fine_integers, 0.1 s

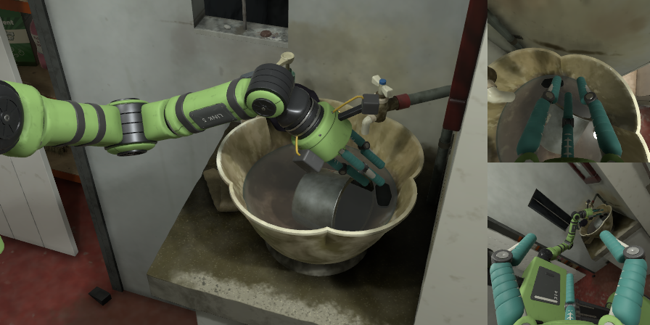R 410 -119 512, 3 100 -7, 94 -5 -32, 102. L 545 504 209, 70 18 -69, 51 -80 30, 30. Camera 643 -263 912, -29 69 -67, 93 35 -4
41045,-11852,51171,-14229,-9865,-9546,10195,54541,50422,20857,26619,9619,11974,3014

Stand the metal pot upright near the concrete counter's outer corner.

40980,-11843,51197,-14219,-9873,-9545,10197,53050,50917,19940,26644,9701,11848,3017
